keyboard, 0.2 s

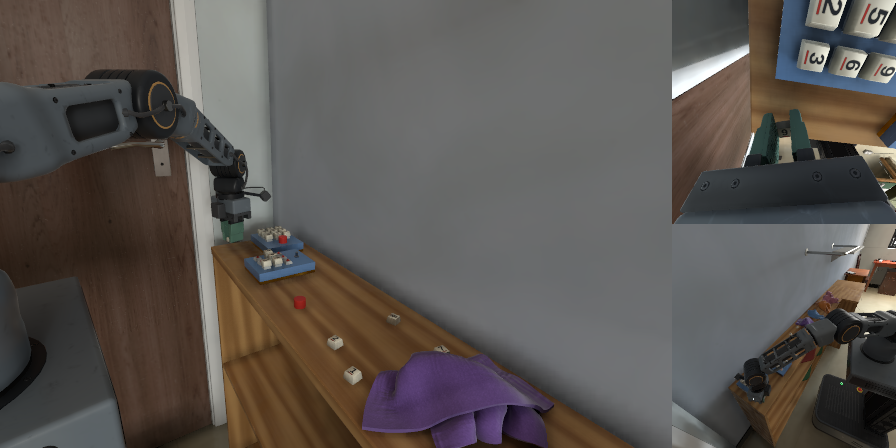R -265 282 844, 0 100 1, 79 0 -61, 17. Base. Camera 318, 1 28 96, 100 -2 0

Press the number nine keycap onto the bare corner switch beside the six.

> d23 r20 s20 e2 x17
